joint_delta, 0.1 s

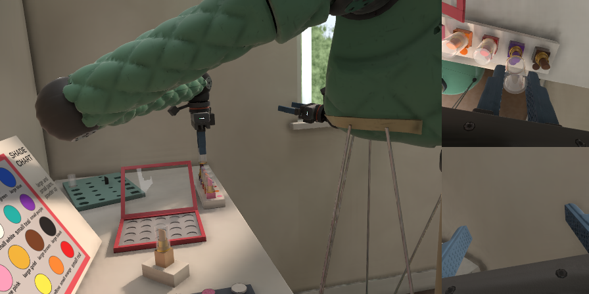R joints -25 88 -31 136 -72 -73 129, 510 -448 1004, 99 -2 17, -2 -100 1, 110. L joints 63 33 -82 119 67 -94 129, 595 12 916, 0 0 -100, 71 -70 0, 25. Torso joints 767. Base. Camera -110 883 1155, 57 -79 -20, -82 -58 -5

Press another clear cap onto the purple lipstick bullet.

L496500497496494504497492 B500500500
